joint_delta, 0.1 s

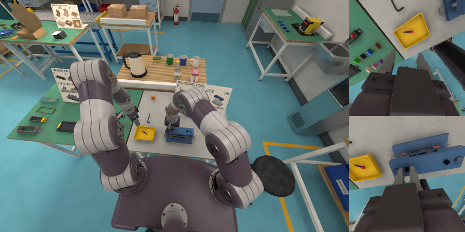R joints -36 44 34 76 1 26 36, 404 63 135, 0 1 -100, -2 -100 -1, 19. L joints 20 25 30 103 0 22 -62, 391 309 216, 0 0 -100, -67 -74 0, 59. Torso joints 851. Base. Camera 12 9 913, 54 5 -84, 10 -99 0

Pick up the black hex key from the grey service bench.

R515442509544535487544500 L476557481432503523591470 B500500500
